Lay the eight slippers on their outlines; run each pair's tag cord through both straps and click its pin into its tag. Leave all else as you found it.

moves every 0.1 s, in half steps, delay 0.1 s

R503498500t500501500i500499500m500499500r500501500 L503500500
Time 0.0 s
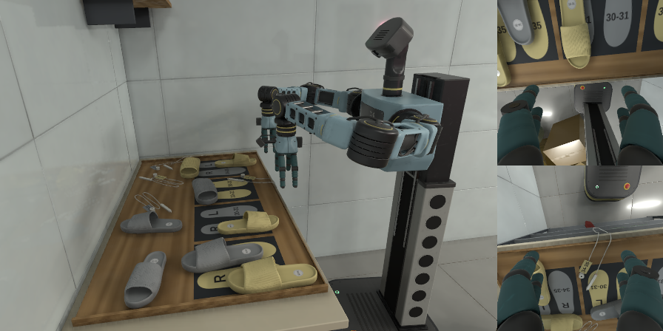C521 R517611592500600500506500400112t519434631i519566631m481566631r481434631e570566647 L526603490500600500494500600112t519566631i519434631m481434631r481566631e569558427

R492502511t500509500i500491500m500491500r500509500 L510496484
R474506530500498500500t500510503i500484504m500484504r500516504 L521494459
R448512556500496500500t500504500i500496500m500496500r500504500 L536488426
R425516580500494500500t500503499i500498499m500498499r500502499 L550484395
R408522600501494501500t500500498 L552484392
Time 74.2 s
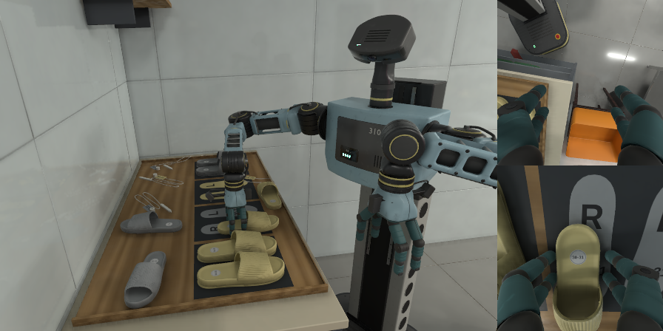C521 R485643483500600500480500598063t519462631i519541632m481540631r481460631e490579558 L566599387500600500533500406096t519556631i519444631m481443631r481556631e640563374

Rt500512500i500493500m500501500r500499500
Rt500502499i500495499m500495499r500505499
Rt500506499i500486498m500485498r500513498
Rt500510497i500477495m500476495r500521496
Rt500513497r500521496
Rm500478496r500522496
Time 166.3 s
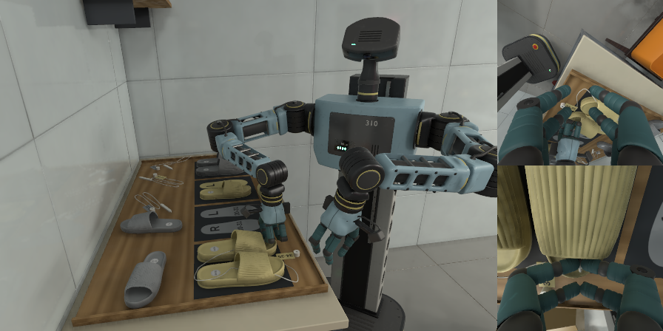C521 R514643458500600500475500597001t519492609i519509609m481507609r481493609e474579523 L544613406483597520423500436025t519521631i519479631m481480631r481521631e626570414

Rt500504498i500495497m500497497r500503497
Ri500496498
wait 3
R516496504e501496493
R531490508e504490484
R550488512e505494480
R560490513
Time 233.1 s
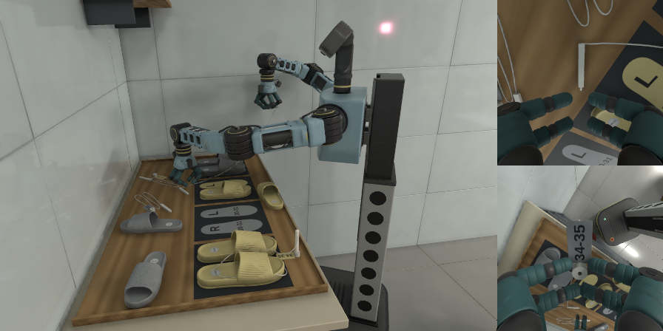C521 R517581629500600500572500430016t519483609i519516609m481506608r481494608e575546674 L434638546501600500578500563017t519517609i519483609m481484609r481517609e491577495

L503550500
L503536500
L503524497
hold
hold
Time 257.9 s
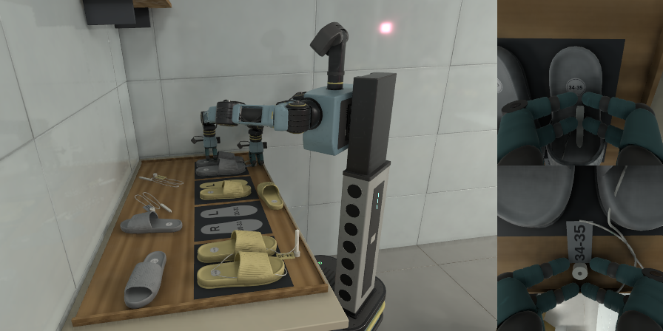C521 R502649625500600500483500599025t519479609i519520609m481511608r481489609e564580670 L447643632500600500483500599003t519509609i519490609m481490609r481510609e477569564

Ri500504501 Lt500500499i500501500m500501500r500499500
Lt500499498i500502498m500502498r500498498
Rt500498501i500502501m500503501 Li500501498
Ri500502501r500498501 Li500502498m500503498r500497498
Rr500498501 Li500501499m500502499r500498499
Rm500502501
hold
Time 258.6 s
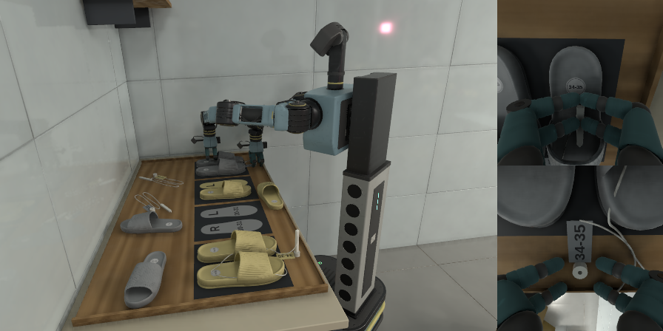C521 R502649625499600500483500599036t519474611i519526610m481526610r481474610e564580670 L447643632500600500483500599000t519506608i519493608m481492609r481509609e477569564

Rr500498500
hold
R503498500 L499498499
R503476500m500502500 L484492493501500501500
R503448500t500499500r500499500 L467484488503500503500
R501408501i500500499m500501500r500499500 L449478481504500504500
R503378503500504500500t500500499m500501500r500500501 L439470477506500508500
R503368514497524497500m500500499r500500501 L445446477506498511500m500502498
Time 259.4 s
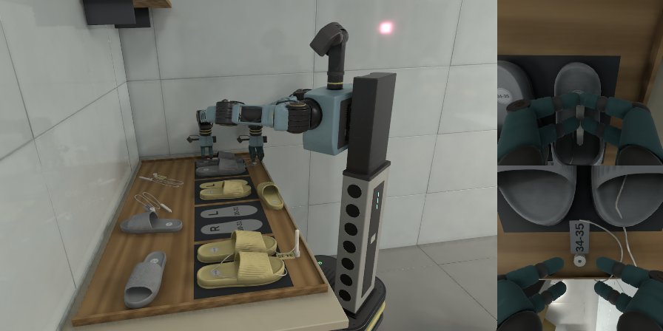C521 R502639626499600500483500599037t519473611i519526611m481526610r481474610e564576671 L441641630498600502484498599000t519506608i519493608m481492609r481509609e477569563

R505374527494550494500m500499500r500500501 L459416479509498514500e490454470
R505406541491574492500m500500501r500500499 L479382485512498517500
R506440551490590490500m500500501r500500499 L490356487513500521500
R506468556489598489500 L496342487513498521500
R505482558489602489500 L498336487513498521500
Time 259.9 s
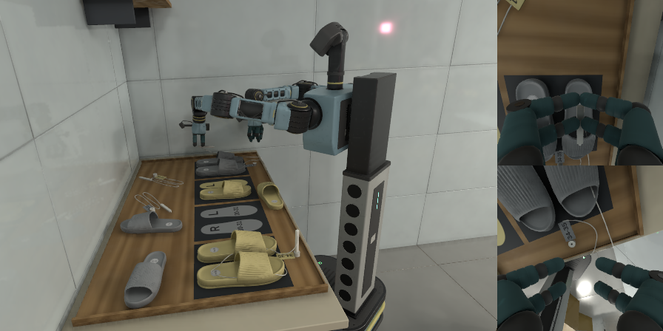C521 R503619632502600494526505596035t519474610i519526610m481526611r481474610e567567675 L433620627487599509483489598000t519506608i519493608m481492609r481509609e474559555

R506488559489602489500 L498334487513498521500
R506490556489602489500m500500499 L500334489512498522500
R508488558487602490500 L497334489512498522500
R508488555487602490500 L500336489512498522500
R508488558487602490500 L498336490513498521500e524442487
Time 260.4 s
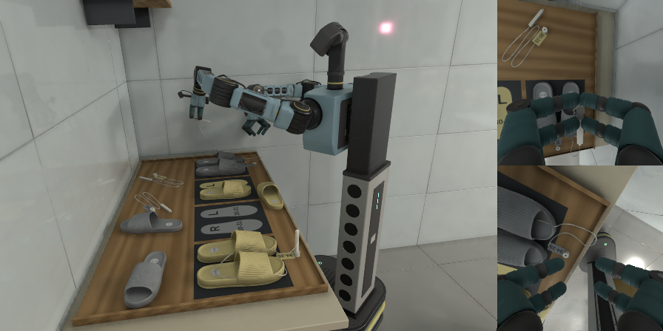C521 R503616643502599484581508558035t519474610i519526610m481526610r481474610e573567681 L432589625472595517485478596000t519506608i519493608m481492609r481509609e476545545

R508490555489602489500 L500336489513500521500
R508490555490598490500 L497336489513500521500
R508490549490590490500 L494354489512498520500
R505492541491574492500 L484442493506498511500
R505494530494554494500 L477544500497498500500
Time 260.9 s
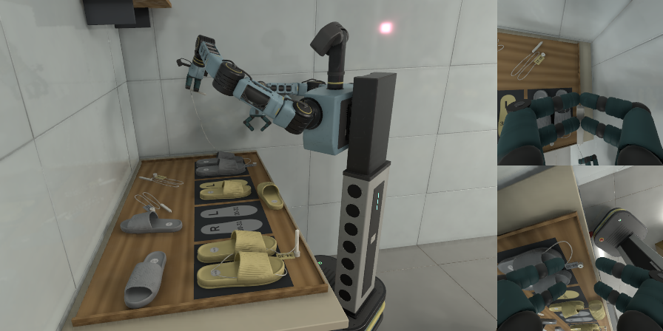C521 R505614655494597476599502484035t519474610i519526610m481526610r481474610e581567686 L430552623458587526488466593000t519506608i519493608m481492609r481509609e481534542

R503496517497532497500 L469622506491500489500m500502499
L469654509490500485500
L472660509488500483500
L475660506488500483500e482556527
L476658507488500483500
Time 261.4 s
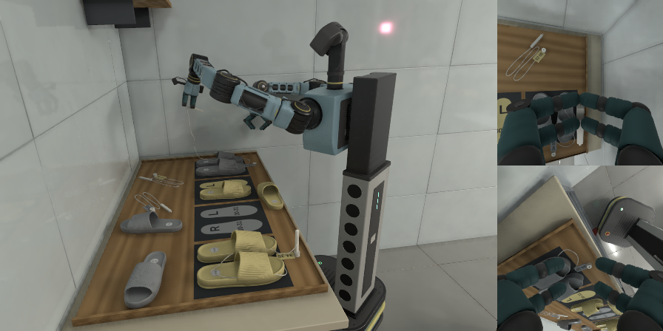C521 R505613658491597476594500465035t519474610i519526610m481526610r481474610e584567688 L423577624465591521485473595000t519506608i519493608m481492609r481509609e478541545

L477660506488500483500
L484656504488500483500
L496648504487500482500
L516634501487500482500
L535620495486500480500
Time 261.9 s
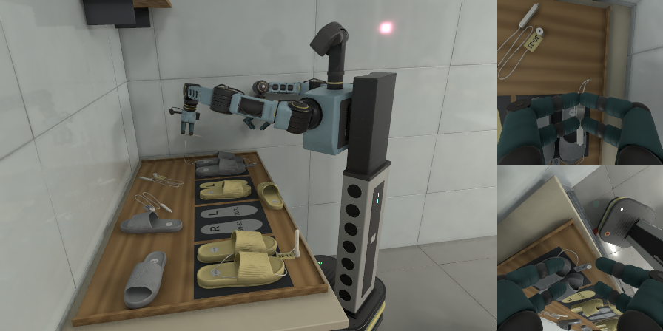C521 R505613658491597476594500465035t519474610i519526610m481526610r481474610e584567688 L420610625477597512483484597000t519506608i519493608m481492609r481509609e475554553

L551604480486500480500
L556588460486500480500
L554566436487500482500
L548548419489500486500
L538538412493500490500
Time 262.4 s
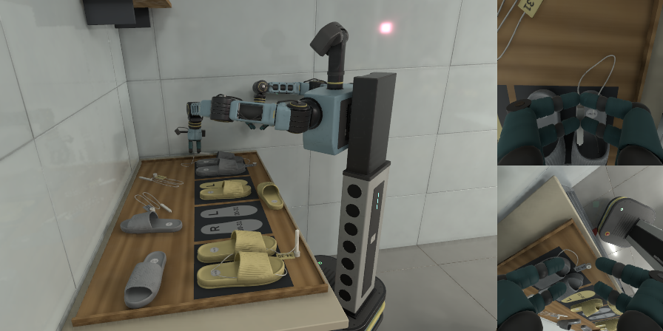C521 R505613659491597476594500465035t519474610i519526610m481526610r481474610e584567688 L429629620489599503481495598000t519506608i519493608m481492609r481509609e474562553

L530534418496500493500
L522534429e495502442
L516530443
R501500501 L509520465
hold
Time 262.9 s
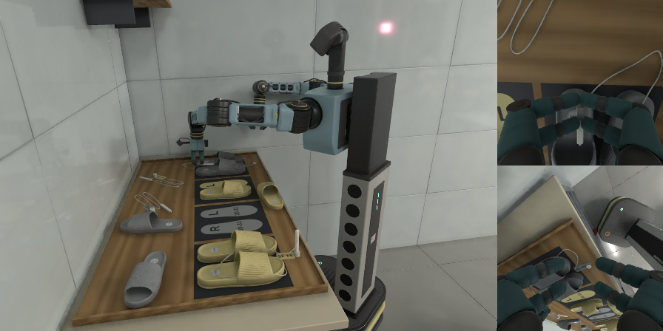C521 R505613658491597476594500465035t519474610i519526610m481526610r481474610e584567688 L435638603494600499481499598000t519506608i519493608m481492609r481509609e472563538

hold
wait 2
Rt500498503i500502503m500502503r500498503
Rt500489512i500511512m500511512r500490512
Rt500476519i500525520m500525520r500475520
Rt500468517i500534518m500534518r500466518
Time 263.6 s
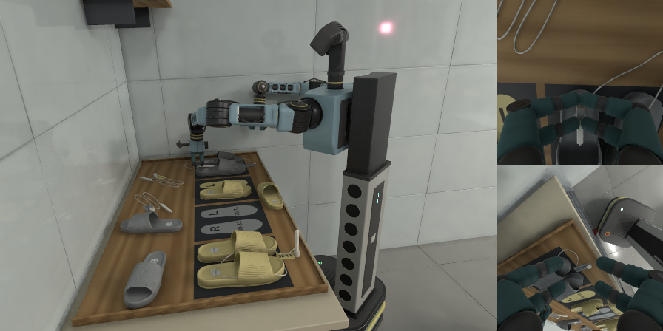C521 R505613658491597476594500465038t519473612i519527611m481527611r481473612e584567688 L435639602495600499481500598000t519506608i519493608m481492609r481509609e472563536

Rt500474510i500529511m500529511r500471511
Ri500519503m500519503r500481503
Rt500492500i500509500
hold
hold
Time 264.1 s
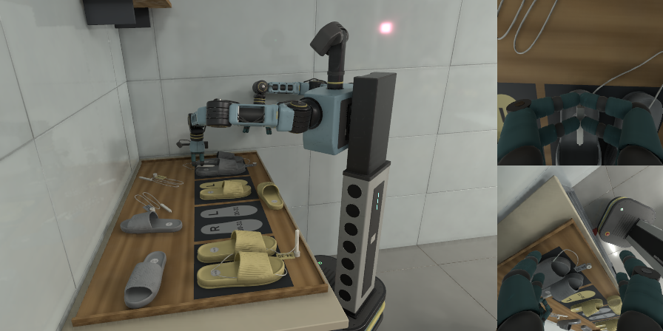C521 R505613658491597476594500465112t519436632i519565631m481565631r481435632e584567688 L435639602494600499481500598000t519506608i519493608m481492609r481509609e472563536

Rt500512500i500488500m500488500r500511500 L518502501
Rt500512500m500488500 L535506504499500499500
Rt500511500i500489500m500489500r500510500 L554510508
Rt500510499i500490499m500490499r500509499 L562510511500500494500
Rt500511499i500489499m500490499r500510499 L562510511
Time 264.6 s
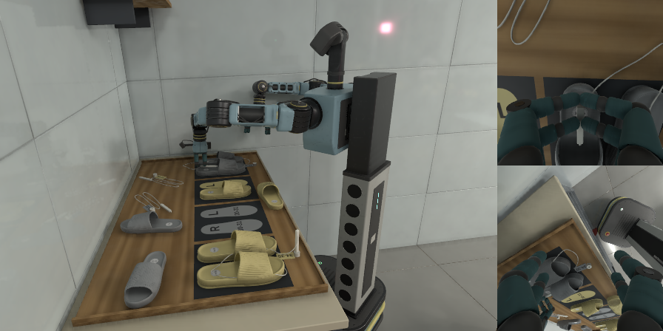C521 R505613658491597476594500465095t519445632i519556632m481556632r481443632e584567688 L438640602495600499481500598000t519506608i519493608m481492609r481509609e472563536

Rt500511500i500489500m500489500r500510500 L554510508501500493500
Rt500512500i500488500m500488500r500511500 L541510507
Rt500513500i500487500m500488500r500512500 L530508504500500494500
Rt500512500i500488500m500488500r500511500 L517504503
Rt500512500i500488500m500488500r500511500
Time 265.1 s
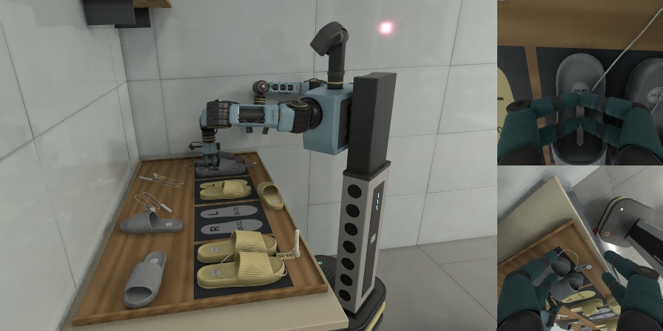C521 R505613659491597476594500465060t519463631i519539631m481540631r481459631e584567688 L449642604498600499481500598000t519506608i519493608m481492609r481509609e472563535

Rt500512500i500488500m500488500r500512500
Rt500505500i500488500m500488500r500512500
Rt500505500i500495500m500494500r500511500
Ri500495500m500495500r500506500
Ri500497499m500497499r500503499
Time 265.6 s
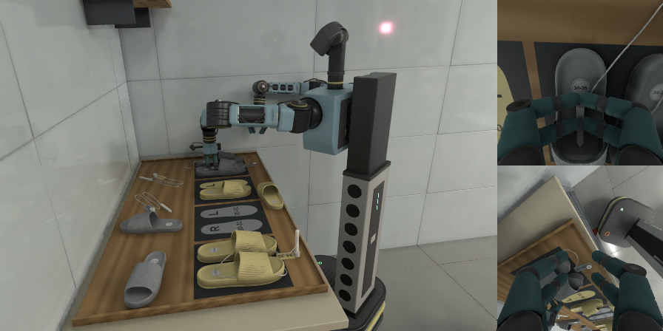C521 R505613658491597476594500465031t519476631i519523631m481524631r481475632e584567688 L450643605500600499481501598000t519506608i519493608m481492609r481509609e472564535

Ri500499500m500499500r500502500 Lt500501500i500500499m500501499r500499499
Ri500499500m500499500 Lt500504500i500496500m500497499r500502499
Rr500501500 Lt500508501i500493501m500493500r500506500
Lt500509501i500492501m500492501r500507501
Lm500494501r500506501
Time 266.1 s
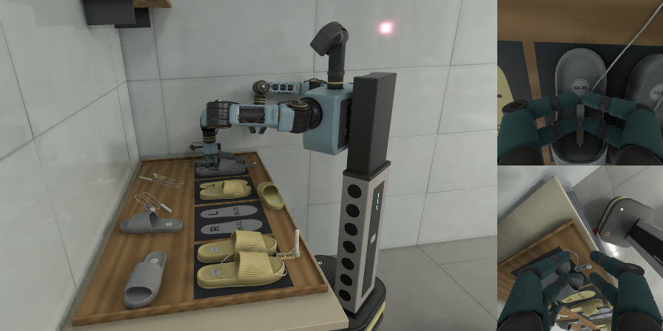C521 R505613659491597476594500465026t519479631i519521631m481521631r481479631e584567688 L450643605500600499481501598007t519512609i519489609m481489608r481512609e472564535

Lt500503500
hold
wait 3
L496478499
L489456497501500499500
L482426496
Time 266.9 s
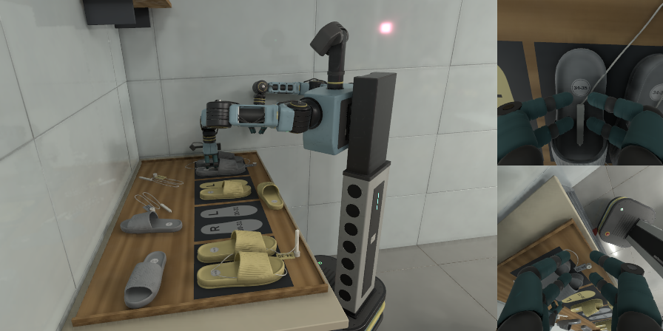C521 R505613659491597476594500465026t519479631i519521631m481521631r481479631e584567688 L450642605500600499481501598016t519516609i519484609m481484609r481516609e472563535

L477412495
L479416496
L482434496
L490458499
L496480499500500500500
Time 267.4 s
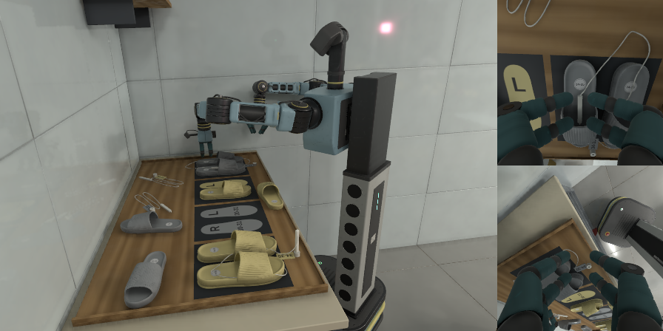C521 R505613658491597476594500465026t519479631i519521631m481521631r481479631e584567688 L445627604500600500481500598016t519516609i519484609m481484609r481516609e472559533

hold
hold
hold
L501500501506490491500t500506500i500494500m500494500r500506500
L500502503510480479500t500515506i500484506m500484506r500515506
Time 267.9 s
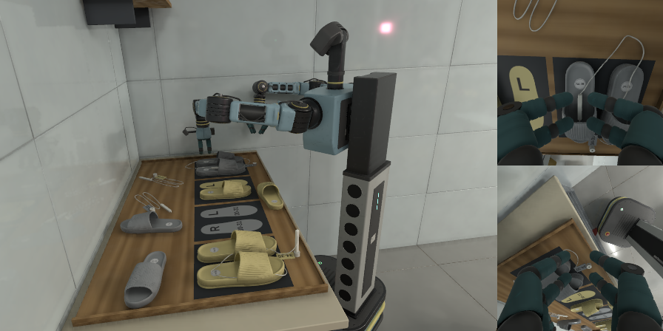C521 R505613658491597476594500465026t519479631i519521631m481521631r481479631e584567688 L445624604500600500481500598016t519516609i519484609m481484609r481516609e473558533

L497504506515464464500t500524516i500473520m500473520r500527520
L494508506519452454500t500534521i500466521m500466521r500534521
L494510506523444447500t500534515i500466515m500466515r500534515
L494510506523440445500t500522507i500477506m500477506r500523506
L494510506525440443500t500513501i500484501m500484501r500516501
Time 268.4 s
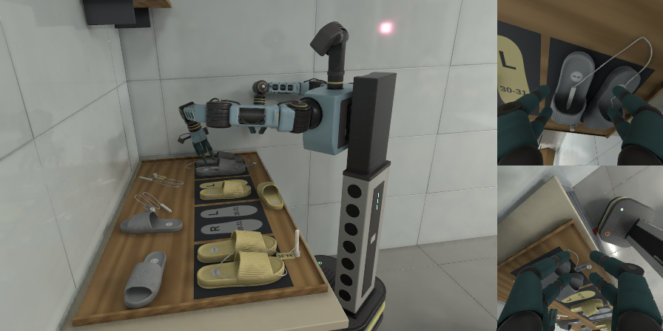C521 R505613659491597476594500465026t519479631i519521631m481521631r481479631e584567688 L444626605526595516453498588096t519558631i519445631m481445631r481555631e472562533

L496510507523440442500
L496510507525442443500
L497510506522444446500
L499508504519454457500
L500506503515466467500e504520487
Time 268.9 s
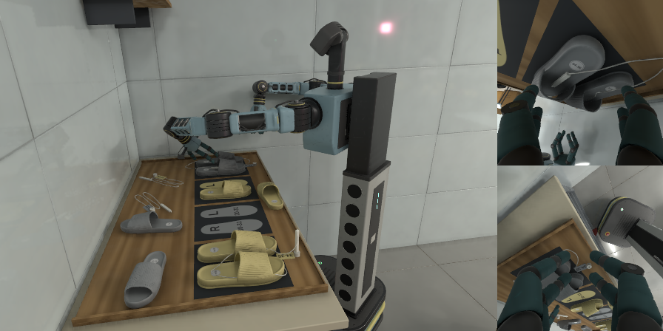C521 R505613658491597476594500465026t519479631i519521631m481521631r481479631e584567688 L443628608549574547422512561112t519566631i519434631m481434631r481566631e472571531

L501502501510480481500
hold
hold
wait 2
Lt500492500i500488494m500488494r500511494
Lt500484502i500481489m500481489r500519489
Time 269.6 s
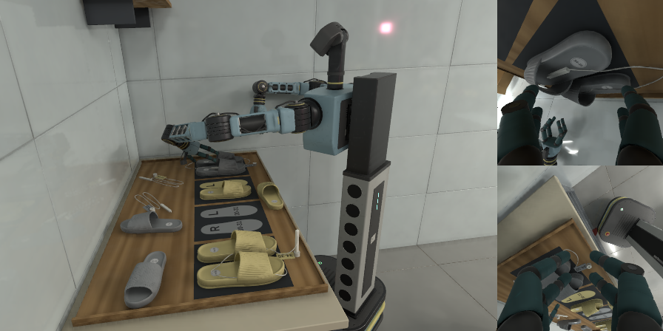C521 R505613658491597476594500465026t519479631i519521631m481521631r481479631e584567688 L443628608550565557417518553112t519566631i519434631m481434631r481567631e472574528

Lt500465504i500481489m500481489r500519489
Lt500463501i500484489m500483488r500517488
Lt500464497i500489492r500511492
Lt500465490
Lt500469488r500503497
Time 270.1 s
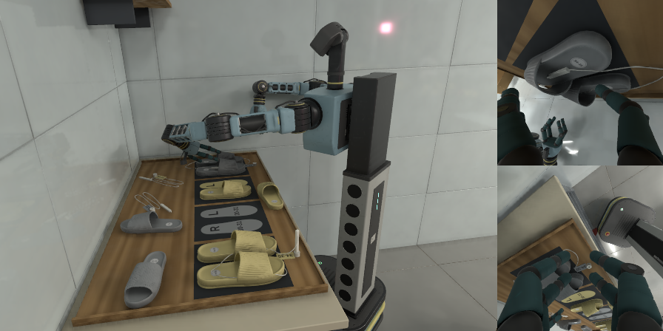C521 R505613658491597476594500465026t519479631i519521631m481521631r481479631e584567688 L443628608550565557417518553100t519529635i519413619m481413619r481587619e472574528

Lt500475489
Lt500486493m500499499
hold
hold
L509518503499500499500
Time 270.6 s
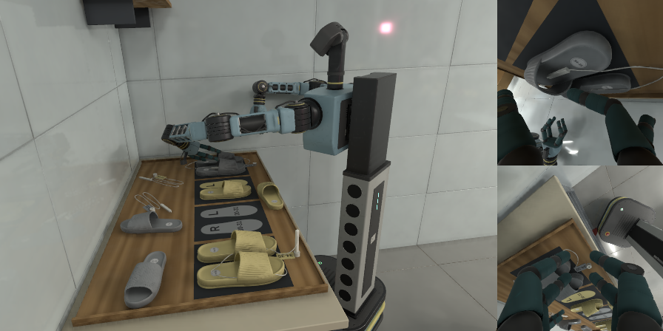C521 R505613658491597476594500465026t519479631i519521631m481521631r481479631e584567688 L443628608550565557417518553067t519491621i519408615m481408615r481592615e472574528

L511536503
L516548504
L517546503
L524532504
L528516505
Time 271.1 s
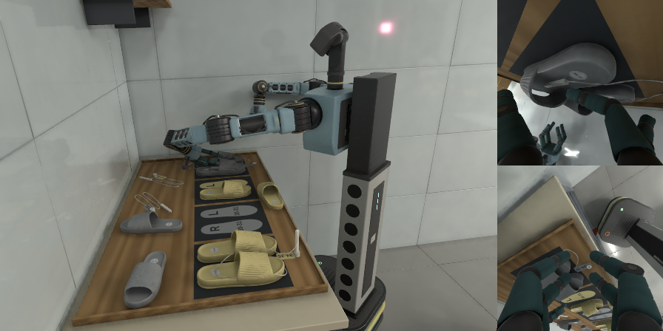C521 R505613658491597476594500465026t519479631i519521631m481521631r481479631e584567688 L445635609551565556417519553066t519490620i519408615m481408615r481592615e473576529

L533504507
L535500507
L541498507
L544498507
L547498506
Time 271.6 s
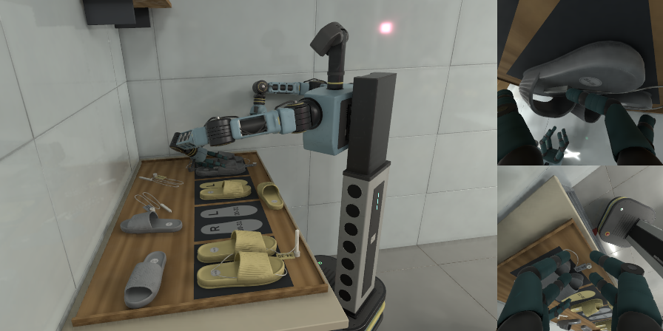C521 R505613658491597476594500465026t519479631i519521631m481521631r481479631e584567688 L451637610550566556417519552066t519490620i519408615m481408615r481592615e473576526

L548498508
L548498508
L548498508
L545498508
L543498508
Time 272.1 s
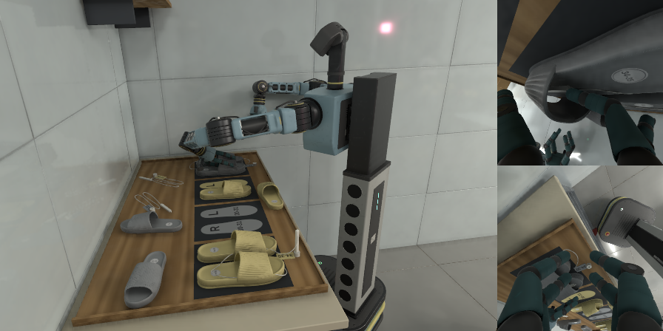C521 R505613658491597476594500465026t519479631i519521631m481521631r481479631e584567688 L460637612550566556417519552066t519490620i519408615m481408615r481592615e474576521

L530498504
L517498503
hold
hold
hold
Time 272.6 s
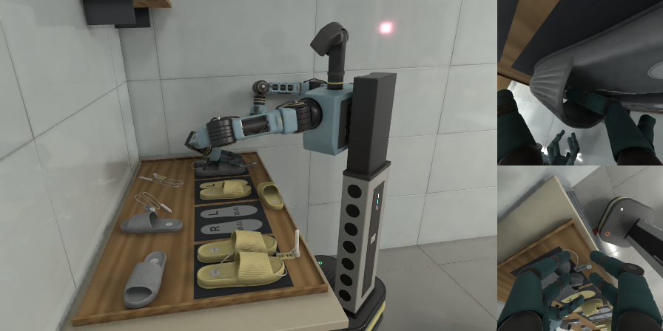C521 R505613658491597476594500465026t519479631i519521631m481521631r481479631e584567688 L466637613550566556417519552066t519490620i519408615m481408615r481592615e475575519

hold
L482496496
L460492492
L438482487
L428468485
L435440487
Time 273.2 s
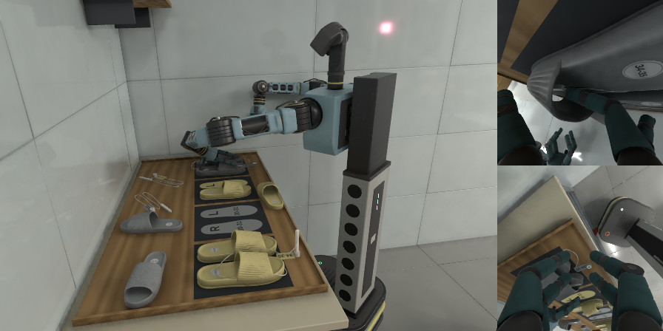C521 R505613658491597476594500465026t519479631i519521631m481521631r481479631e584567688 L460636612551565556417519553066t519490620i519408615m481408615r481592615e474575521

L449418489
L465416493e496470510
Re501496499 L477432495500500500500e496474513
L489458497
hold
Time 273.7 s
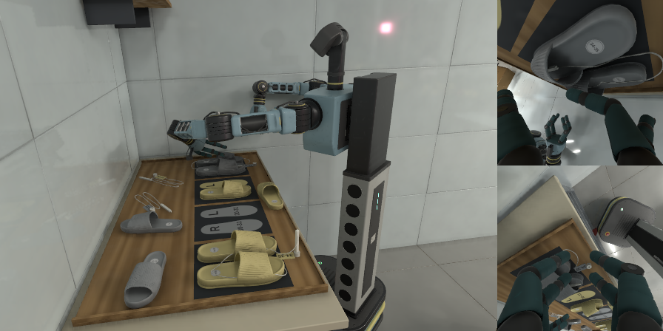C521 R505613658491597476594500465026t519479631i519521631m481521631r481479631e584567688 L449623609551565556417519553066t519490620i519408615m481408615r481592615e473571523

hold
hold
hold
L520498503496510510500t500521503i500538516m500538516r500462516
L541498504492522523500t500536496
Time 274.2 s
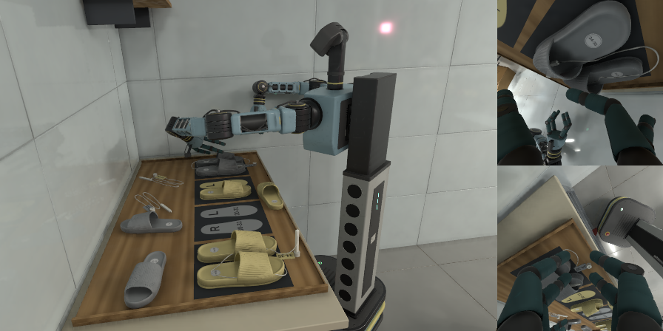C521 R505613658491597476594500465026t519479631i519521631m481521631r481479631e584567688 L448620609551565556417519553065t519490620i519408616m481409615r481592616e473570524

L568496508485540538500t500534490
L592494509479552550500t500510488i500518503m500520504r500482503
L608492510475562560500t500497492i500514501m500515501r500487501
L616494510474566564500t500497496i500512499m500513498r500488500
L619496510474568567500t500498498i500512494m500511492r500489495
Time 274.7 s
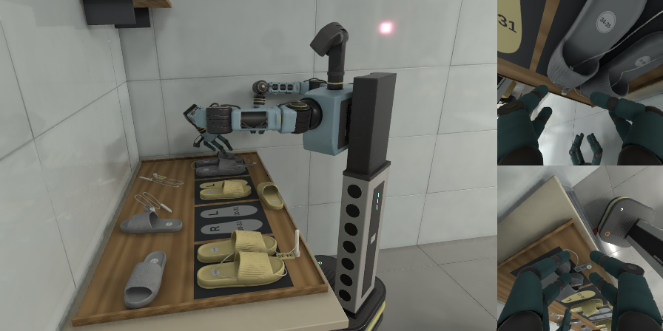C521 R505613658491597476594500465026t519479631i519521631m481521631r481479631e584567688 L464620610541586531435504576052t519518610i519450631m481451631r481551632e473565523

L620498511474568567500i500512487m500514485r500489489
L613510510475566563500t500498500i500516482m500515483r500483482
L602524507477560555500i500514485m500513486r500485484e501460582
L571540505483540537500i500511489m500510490r500489488e501478568
L538546501492522520500i500509493m500509494r500492492
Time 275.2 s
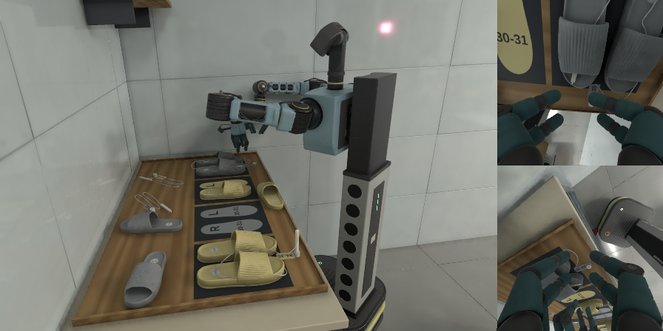C521 R505613659491597476594500465026t519479631i519521631m481521631r481479631e584567688 L486623612505600503476499597030t519517609i519470614m481471613r481530615e473556534

L514536500i500508496m500509497r500492496
Li500509498m500509498r500491497
Lt500498499i500502498m500501498r500498498
Lt500494496i500507495m500507495r500493495
Lt500499499i500503499m500503499r500497499
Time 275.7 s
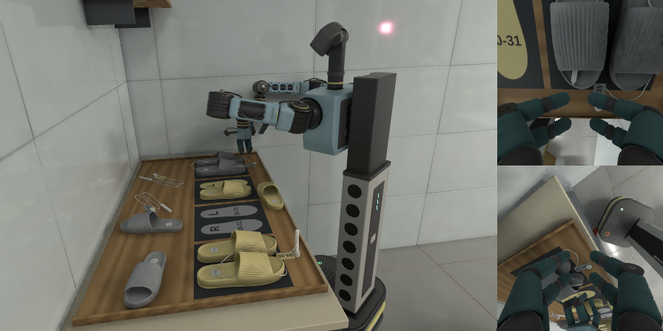C521 R505613658491597476594500465026t519479631i519521631m481521631r481479631e584567688 L489628612500600500482500598019t519515609i519480609m481481609r481520609e473555539

Lt500497498i500508497m500508497r500492497
L501510493500508500500t500504502i500501502m500500502r500499502
L500528480500522500500
L498548476499530501500
L495566476499528501500
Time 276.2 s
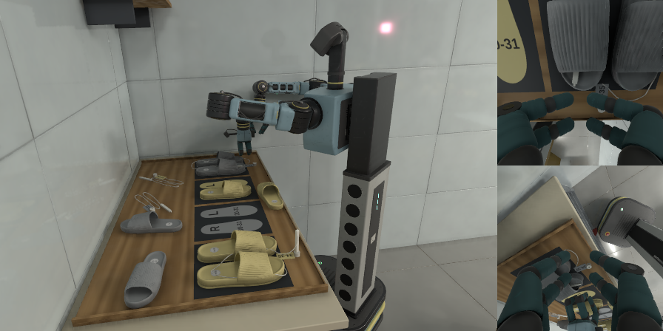C521 R505613659491597476594500465026t519479631i519521631m481521631r481479631e584567688 L489631610500600500489500599015t519516608i519485608m481485608r481516608e473556538

L496568484500518500500i500499501m500499501
L497556492500510500500
L500536497
L503518497
hold
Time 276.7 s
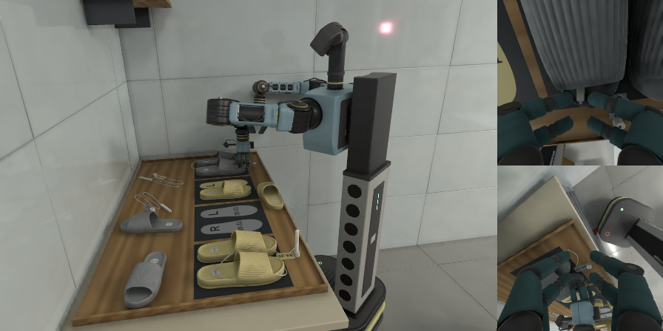C521 R505613659491597476594500465026t519479631i519521631m481521631r481479631e584567688 L488643608500600500500500600017t519516609i519484609m481484609r481517609e472562538

hold
hold
Lt500496500i500505500m500505500r500495500
hold
Lt500495500i500505500m500505500
Lt500495500i500505500m500505500r500495500
